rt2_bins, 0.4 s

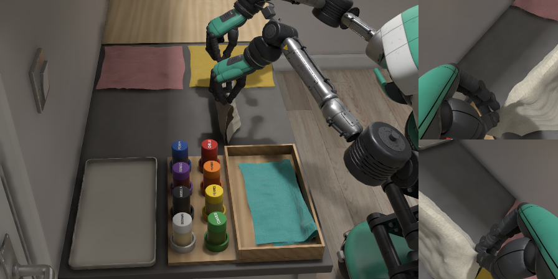R 658 -243 129, 5 1 -100, 98 18 5, 0, tips 16 40 124, 23 49 125, 7 48 125, -11 43 56, -22 42 51. L 659 -52 132, 4 -1 -100, -97 25 -4, 0, tips 16 -41 123, 23 -54 126, 7 -51 124, -10 -43 56, -22 -42 51. Base. Camera 779 1009 863, -6 -78 -63, -100 7 1

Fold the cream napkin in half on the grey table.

0 133 128 129 128 128 128 255 128 128 128 128 128 128 128 128 128 128 128 128 128 128 128 133 128 129 128 128 128 255 128 128 128 128 128 128 128 128 128 128 128 128 128 128 128 128 128 128
